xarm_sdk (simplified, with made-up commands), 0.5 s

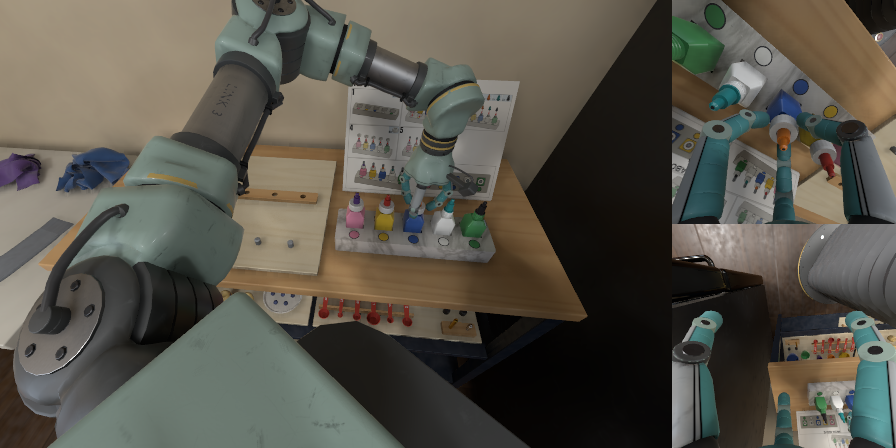R 335 -254 1122, 0 0 -100, 0 100 0, 142, tips 0 -82 147, 71 41 147, -71 41 147. L 528 196 972, 0 0 -100, -97 -23 0, 35, tips 0 25 146, 23 -14 146, -21 -12 147. Base. Head 41 49. Camera 85 51 1402, 50 43 -75, 65 -76 0
right.set_servo_cartesian([335.2, -254.3, 1121.8, -179.8, -0.1, 180.0])
right.set_gripper_position(850)
right.move_thumb(0.0, -81.8, 146.7)
right.move_index(70.7, 40.8, 146.7)
right.move_middle(-70.7, 40.8, 146.7)
left.set_servo_cartesian([527.9, 196.1, 971.9, -179.9, 0.1, -77.0])
left.set_gripper_position(210)
left.move_thumb(0.0, 24.9, 146.0)
left.move_index(23.4, -13.9, 146.2)
left.move_middle(-21.3, -12.4, 146.7)
base.move(0.0, 0.0, 0.0)
head.move(40.8, 48.7)

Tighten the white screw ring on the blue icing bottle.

right.set_servo_cartesian([334.8, -254.3, 1121.8, -179.8, -0.1, 180.0])
left.set_servo_cartesian([527.9, 196.4, 972.1, -179.9, 0.2, -7.6])
left.set_gripper_position(226)
left.move_thumb(0.0, 27.1, 147.0)
left.move_index(23.7, -13.2, 147.1)
left.move_middle(-22.5, -12.9, 146.7)
base.move(-0.1, -0.1, 0.0)
head.move(40.7, 48.7)
